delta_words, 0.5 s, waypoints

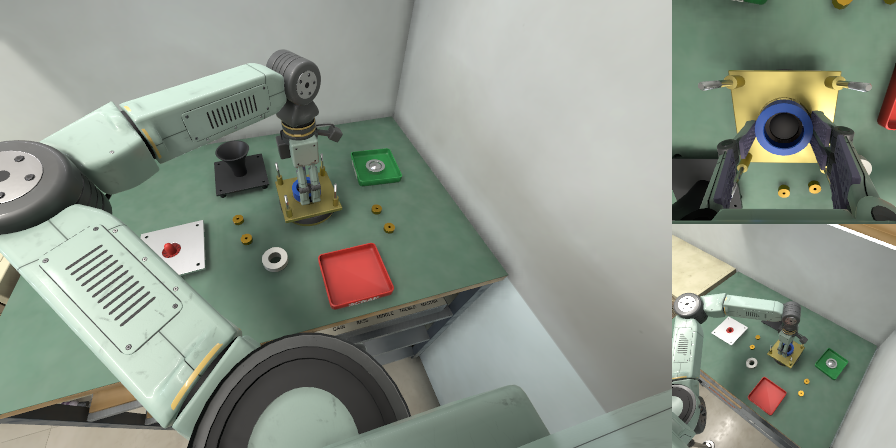R -71 448 466, 0 100 1, 31 1 -95, 66. Base. Head -15 52. Camera 520, 0 79 62, 100 0 0

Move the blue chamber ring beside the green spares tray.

R right 10 up 64 close 8 B500500500
